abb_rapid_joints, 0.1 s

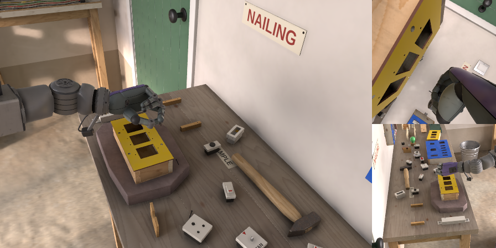R joints -16 81 63 -85 -36 7, 762 38 163, 51 -84 -20, 85 53 -3, 0, tips 18 43 103, 20 52 102, 5 40 111, -8 29 69, -18 28 65. Torso joints 628. Base. Camera 545 -482 601, 37 70 -62, 89 -44 3
MoveAbsJ [-15.6,80.9,63.0,-85.4,-36.1,7.3], vmax, fine, tool0;
g_MoveTo 0.0;
Set_thumb [17.9,42.7,102.8];
Set_index [20.0,52.1,102.4];
Set_middle [4.6,40.3,110.8];
Set_ring [-7.6,29.2,68.8];
Set_little [-17.7,28.4,64.6];
Set_torso [627.8];
Set_base [0.0,0.0,0.0];

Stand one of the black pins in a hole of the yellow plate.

Set_thumb [17.9,45.3,101.5];
Set_index [20.6,49.6,100.7];
Set_middle [4.7,42.1,112.3];
Set_ring [-8.0,29.2,66.7];
Set_little [-16.6,28.7,65.6];
Set_base [-0.1,0.0,0.0];
